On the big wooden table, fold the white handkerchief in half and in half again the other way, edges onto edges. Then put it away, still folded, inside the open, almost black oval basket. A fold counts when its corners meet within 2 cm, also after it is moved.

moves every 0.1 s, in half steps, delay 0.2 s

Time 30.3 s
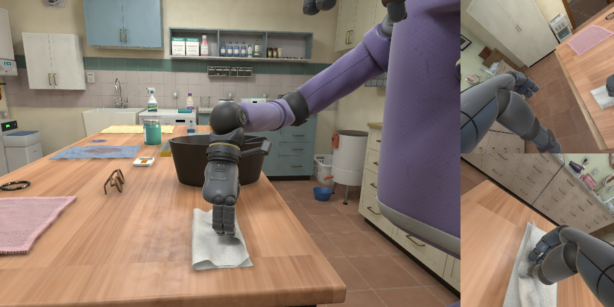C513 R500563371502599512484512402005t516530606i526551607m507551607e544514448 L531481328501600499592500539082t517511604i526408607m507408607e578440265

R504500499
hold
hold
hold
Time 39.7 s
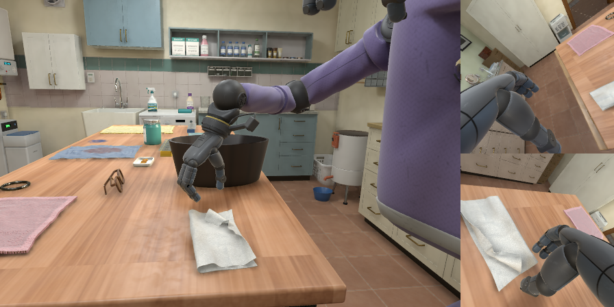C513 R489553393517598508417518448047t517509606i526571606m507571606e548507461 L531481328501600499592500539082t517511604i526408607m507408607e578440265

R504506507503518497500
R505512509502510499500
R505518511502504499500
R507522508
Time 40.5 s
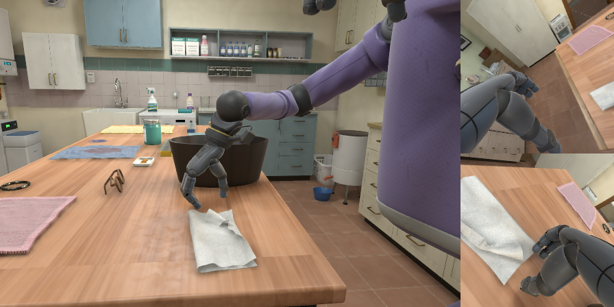C513 R490560397522597508409523467047t517509606i526571606m507571606e550509460 L531481328501600499592500539082t517511604i526408607m507408607e578440265

R534500494
R534498496
R533496498
R532496503
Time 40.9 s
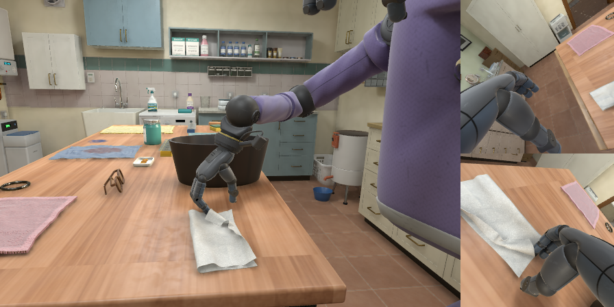C513 R496562396521597508409523467047t517509606i526571606m507571606e553509462 L531481328501600499592500539082t517511604i526408607m507408607e578440265

R531496507
R531496512
R529494512
R529494512
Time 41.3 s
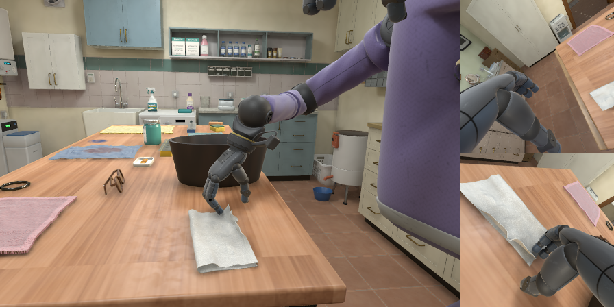C513 R502562397521597508408523467047t517509606i526571606m507571606e555508466 L531481328501600499592500539082t517511604i526408607m507408607e578440265

R531494512
R531494512
R529494512500498500500
R519492509498496501500
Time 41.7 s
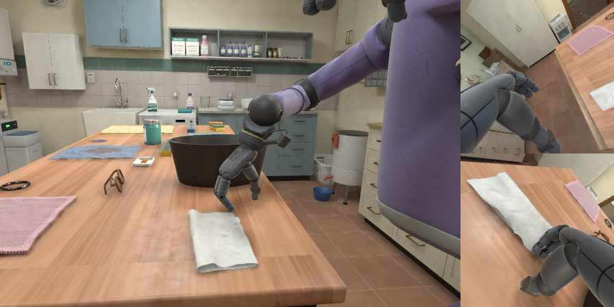C513 R507561400521597508408523467047t517509606i526571606m507571606e558504470 L531481328501600499592500539082t517511604i526408607m507408607e578440265

R511488503498494501500
R508480500499488502500
R510470497497482505500
R505462490495474506500
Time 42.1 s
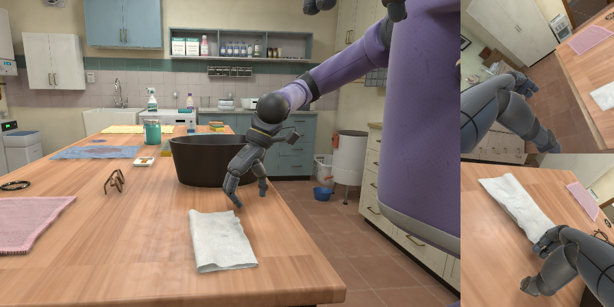C513 R512560402521598507409522464047t517509606i526571606m507571606e560499474 L531481328501600499592500539082t517511604i526408607m507408607e578440265

R499458482494470506500
R487462472494468506500
R479470467494466506500
R476476461494466506500
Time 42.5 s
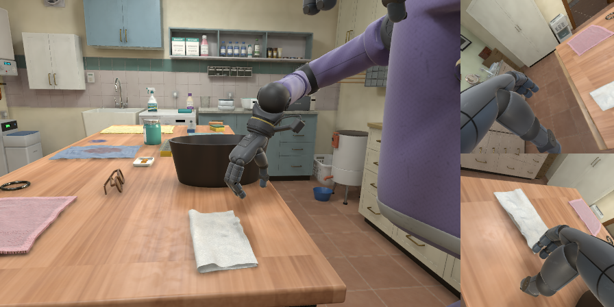C513 R512553400516599507416517448047t517509606i526571606m507571606e559493476 L531481328501600499592500539082t517511604i526408607m507408607e578440265

R474478462494466508500
R474478462494466508500
R474478464494466506500
R474480464494468506500
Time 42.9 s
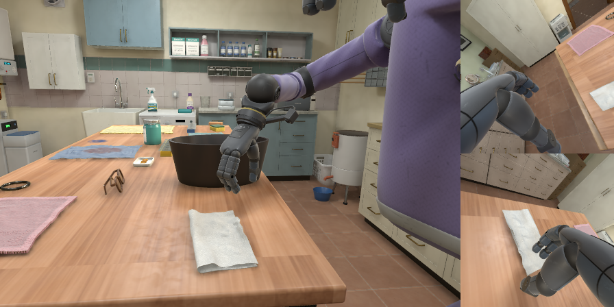C513 R507548392509599506432510428047t517509606i526571606m507571606e555497472 L531481328501600499592500539082t517511604i526408607m507408607e578440265

R475480466494468508500
R479482471496472507500
R485484477495478506500
R491490484497486503500
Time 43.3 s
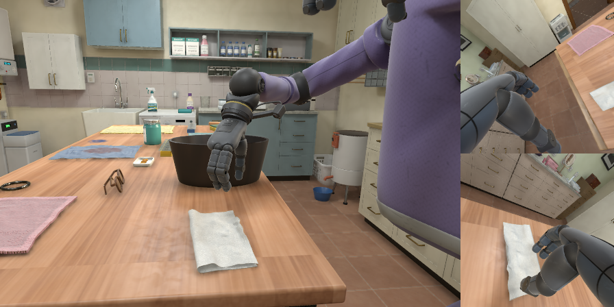C513 R500544384503600502451504413047t517509606i526571606m507571606e550501466 L531481328501600499592500539082t517511604i526408607m507408607e578440265

R495492489499492502500
hold
hold
R502498499500500500500
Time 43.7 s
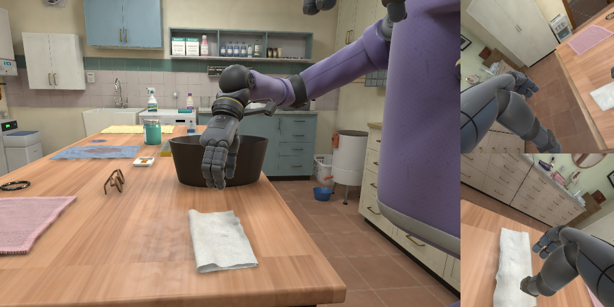C513 R497542381500600500462500408047t517509606i526571606m507571606e547503462 L531481328501600499592500539082t517511604i526408607m507408607e578440265

hold
hold
R505498494500498500500
R505500490500494500500
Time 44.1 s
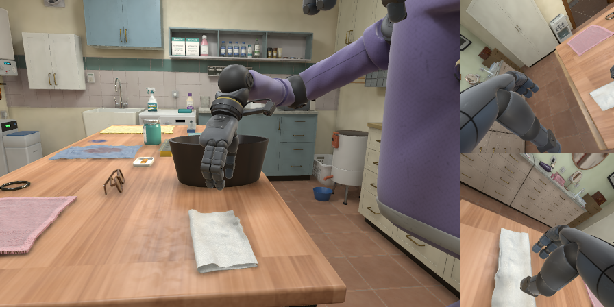C513 R497542380500600500463500407047t517509606i526571606m507571606e547503462 L531481328501600499592500539082t517511604i526408607m507408607e578440265

R506502479500486500500
R507506469500480500500
R508510458500474500500
R508510451500468500500
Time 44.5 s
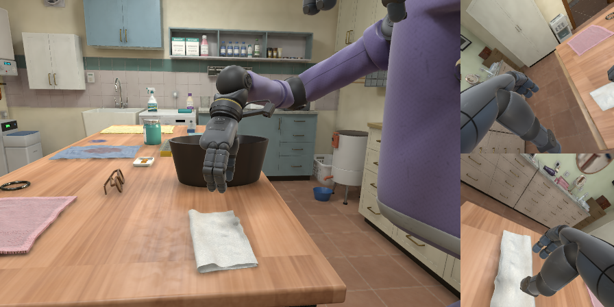C513 R498543377500600500470500405047t517509606i526571606m507571606e546504460 L531481328501600499592500539082t517511604i526408607m507408607e578440265

R508512445500464500500
R510514445500464500500
R511514447501464502500
R509518447501464502500
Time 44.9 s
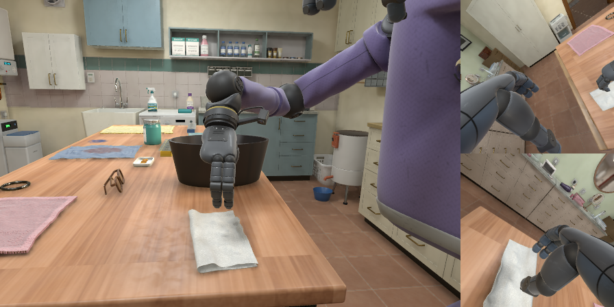C513 R499545368501600500490500400047t517509606i526571606m507571606e541509451 L531481328501600499592500539082t517511604i526408607m507408607e578440265

R508528445500470500500
R510538443500478500500
R509544453500488500500
R508546466
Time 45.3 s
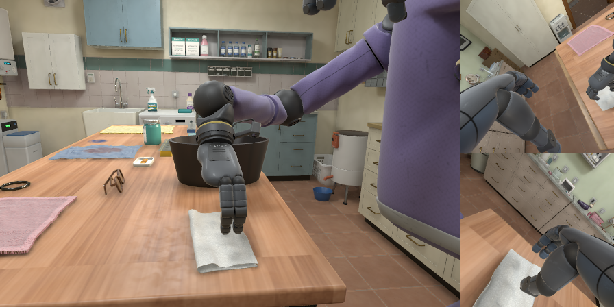C513 R500550357500600500516500401047t517509606i526571606m507571606e537513438 L531481328501600499592500539082t517511604i526408607m507408607e578440265

R505536482
R504522493
R503508497
R502502499
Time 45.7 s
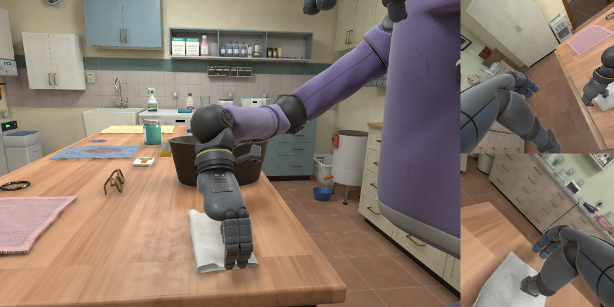C513 R502560349500600500522500402047t517509606i526571606m507571606e537517430 L531481328501600499592500539082t517511604i526408607m507408607e578440265

R502498499
hold
hold
R502500501
R501506502
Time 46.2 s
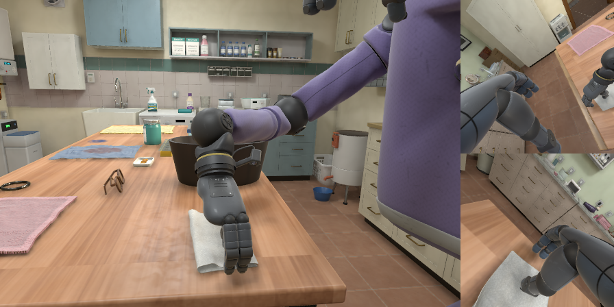C513 R502562348500600500521500402047t517509606i526571606m507571606e537517430 L531481328501600499592500539082t517511604i526408607m507408607e578440265

R501508502501500502500
R502508501
R502506501
R502504501
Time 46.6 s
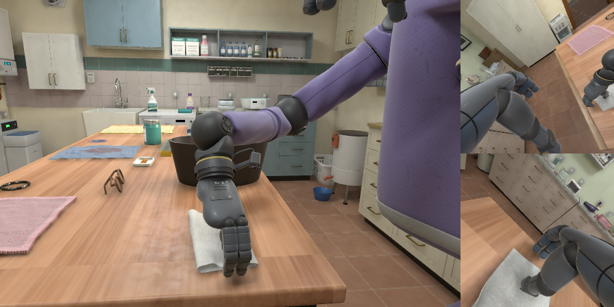C513 R501563349500600500521500402047t517509606i526571606m507571606e537518430 L531481328501600499592500539082t517511604i526408607m507408607e578440265

R502504499
R502504499
R504504499
Rt499501500
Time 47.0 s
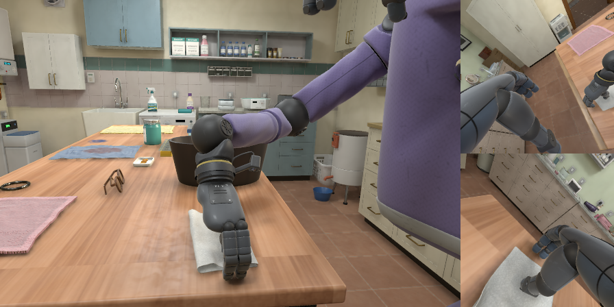C513 R501564349500600500521500402047t517508606i526571606m507571606e538518430 L531481328501600499592500539082t517511604i526408607m507408607e578440265

hold
R502504501
Ri500501500
hold
Rt499506500i500495500m500495500
hold
Rt500505500i500495500m500495500
Rt500505500i500495500m500495500
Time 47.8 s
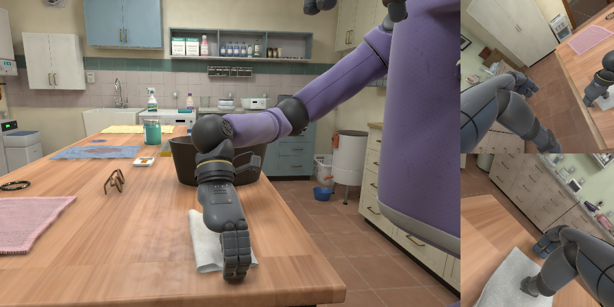C513 R501564349500600500521500402047t517508606i526571606m507571606e538518429 L531481328501600499592500539082t517511604i526408607m507408607e578440265

Ri500495500m500495500
Rt500505500i500495500m500495500
R504502501t500505500i500495500m500495500
Rt500505500i500495500m500495500
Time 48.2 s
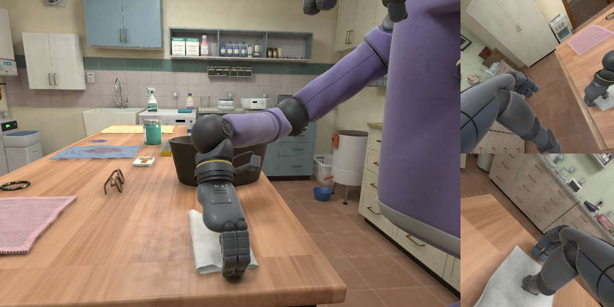C513 R501564349499600500521500402037t517511606i526563606m507563606e538518429 L531481328501600499592500539082t517511604i526408607m507408607e578440265

Rt500505500i500495500m500495500
Rt500506500i500495500m500495500
Rt500506500i500495500m500495500
R504504499t500506500i500495500m500495500
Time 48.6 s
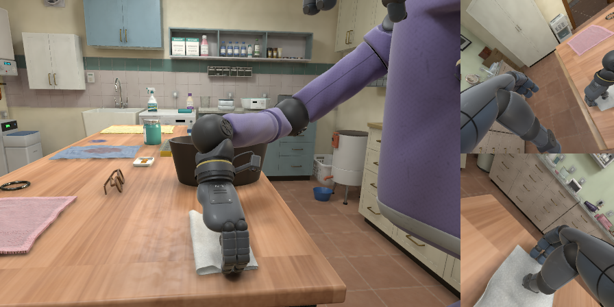C513 R501564349499600500521500402028t516514606i526557606m507557606e538518430 L531481328501600499592500539082t517511604i526408607m507408607e578440265

Rt501507500i500495500m500495500
Rt501507500i500495500m500495500
R504504499t501508499i500495500m500495500
R504502499t500508499i500495500m500495500
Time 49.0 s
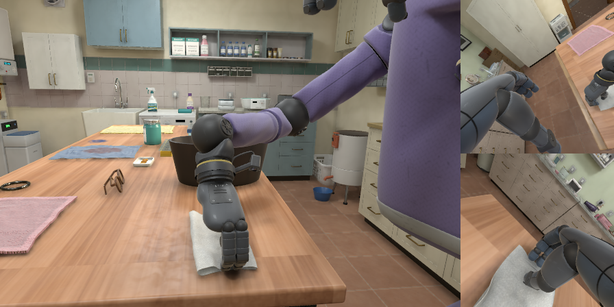C513 R501564349499600500521501402019t516518606i526552607m507552607e538518429 L531481328501600499592500539082t517511604i526408607m507408607e578440265

Rt500508500i500495500m500495500
Rt500506500i500495500m500495500
Rt500506500i500495500m500495500
R504504501t500507500i500496500m500496500
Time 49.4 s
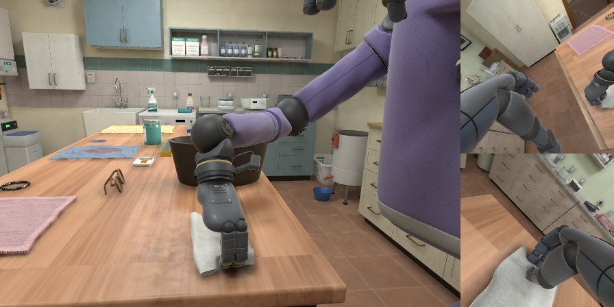C513 R501564349499600500521500402004t516525606i526545607m507545607e538518429 L531481328501600499592500539082t517511604i526408607m507408607e578440265

Rt500507500
Rt501509498i500495498m500497499
Rt502521492i500487493m500492496
Rt504531486i500481488m500488494
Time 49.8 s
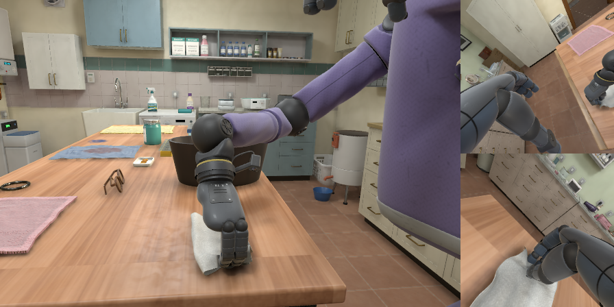C513 R501564349499600500521500402000t516528607i526542607m507542607e538518429 L531481328501600499592500539082t517511604i526408607m507408607e578440265

Rt504532484i500479486m500487493
R504504501t504532484
hold
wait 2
R503492503
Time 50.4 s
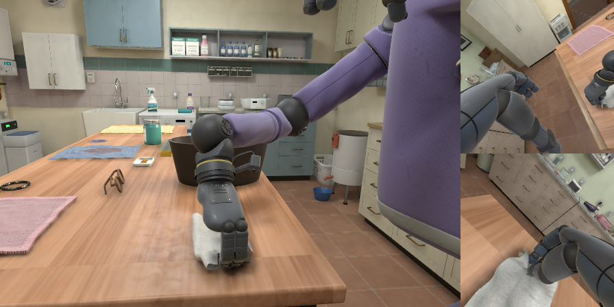C513 R501564349499600500521500402000t516530606i526541607m507541607e538518429 L531481328501600499592500539082t517511604i526408607m507408607e578440265

R502484508499500498500
R500466515498500499500
R499448523496498499500
R495438539493500498500
R492438557493500498500
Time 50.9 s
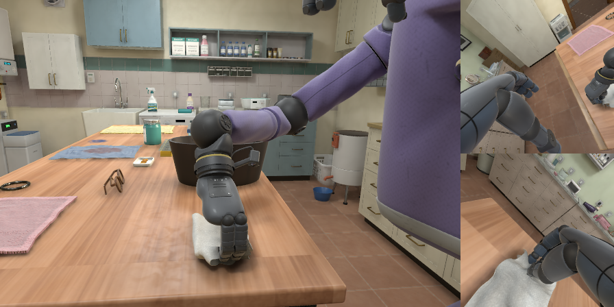C513 R501561351500600499521499402000t517530606i526541607m507541607e538517431 L531481328501600499592500539082t517511604i526408607m507408607e578440265

R489454572493500498500
R487474579493500498500
R489490574496500499500
R492498563
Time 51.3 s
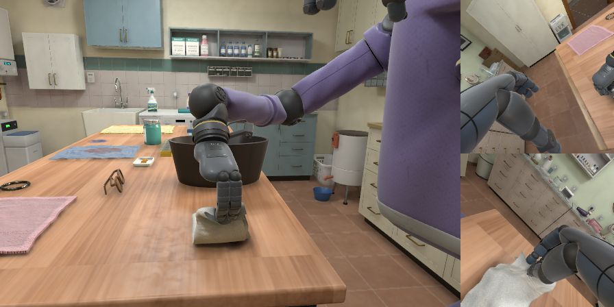C513 R499550362501600494522494403000t517530606i526541607m507541607e538512442 L531481328501600499592500539082t517511604i526408607m507408607e578440265

R494502544498500501500
R497502526
hold
R502498501
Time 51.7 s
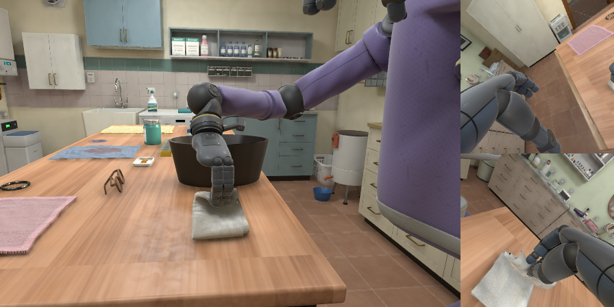C513 R496549375502600492522491403000t517530606i526541607m507541607e542510450 L531481328501600499592500539082t517511604i526408607m507408607e578440265

hold
hold
R503502503496500499500
R503508511491500499500
R504518522484500496500
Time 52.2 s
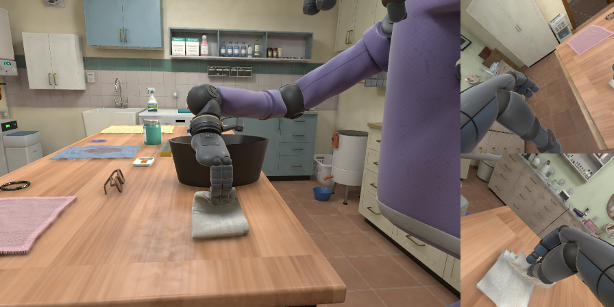C513 R496549377502600491521491403000t517530606i526541607m507541607e542509451 L531481328501600499592500539082t517511604i526408607m507408607e578440265

R504526528477500494500
R504528528475500495500
R504528522478500496500
R504522513485500498500
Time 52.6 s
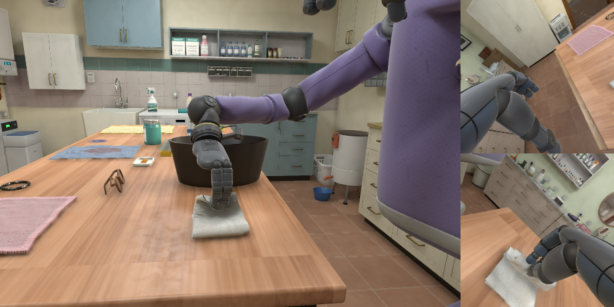C513 R496554381505598480521479405000t517530606i526541607m507541607e546512453 L531481328501600499592500539082t517511604i526408607m507408607e578440265

R504514505491500499500
R502506501496500499500
hold
hold
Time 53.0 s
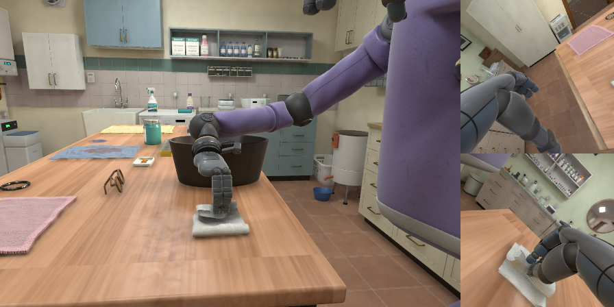C513 R496559384507594467520467408000t517530606i526541607m507541607e549515453 L531481328501600499592500539082t517511604i526408607m507408607e578440265

hold
Rt503527487i500484489m500491495
Rt501511495i500500496m500507500
Rt500490499i500516499m500521500
Rt500481500i500525500m500522500
Rt500478501i500522500m500518500
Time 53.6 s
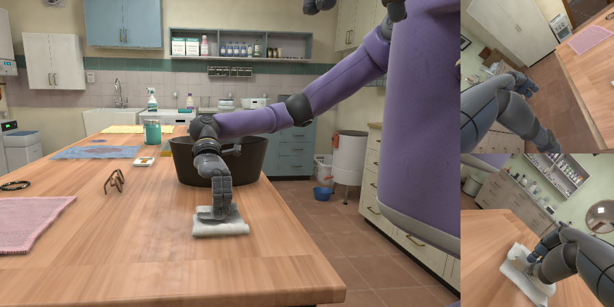C513 R496559384508594467520466408000t517531606i526543607m507543607e549515453 L531481328501600499592500539082t517511604i526408607m507408607e578440265

Rt500487500i500512499m500512499
Rt500496500i500505500m500505500
hold
hold
